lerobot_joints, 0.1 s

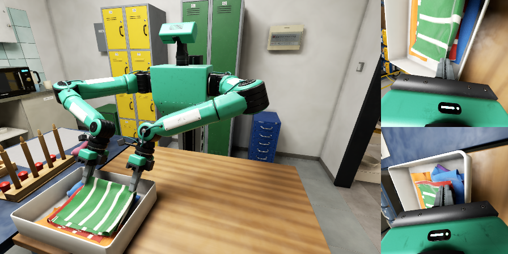R joints 89 39 -104 105 -125 78 164, 647 -205 66, 44 -19 -88, -90 -5 -44, 3. L joints 95 20 -112 100 62 -56 3, 639 -4 70, 45 -18 -87, -89 -5 -45, 2. Torso joints 594. Base. Camera 1081 338 516, -89 -25 -38, -27 96 0
{"right_j1.pos": 88.7, "right_j2.pos": 39.1, "right_j3.pos": -104.0, "right_j4.pos": 105.5, "right_j5.pos": -124.9, "right_j6.pos": 78.2, "right_j7.pos": 163.8, "right_grip.pos": 3, "left_j1.pos": 95.5, "left_j2.pos": 20.0, "left_j3.pos": -111.8, "left_j4.pos": 99.8, "left_j5.pos": 62.3, "left_j6.pos": -56.3, "left_j7.pos": 2.9, "left_grip.pos": 2, "t1.pos": 593.8, "forward.pos": 0.0, "left.pos": 0.0, "turn_left.pos": 0.0}

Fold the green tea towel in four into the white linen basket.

{"right_j1.pos": 88.7, "right_j2.pos": 38.8, "right_j3.pos": -103.6, "right_j4.pos": 104.4, "right_j5.pos": -122.7, "right_j6.pos": 78.3, "right_j7.pos": 162.2, "right_grip.pos": 0, "left_j1.pos": 95.4, "left_j2.pos": 19.9, "left_j3.pos": -111.5, "left_j4.pos": 98.9, "left_j5.pos": 65.0, "left_j6.pos": -56.4, "left_j7.pos": 1.0, "left_grip.pos": 0, "t1.pos": 593.8, "forward.pos": 0.2, "left.pos": 0.0, "turn_left.pos": 0.0}
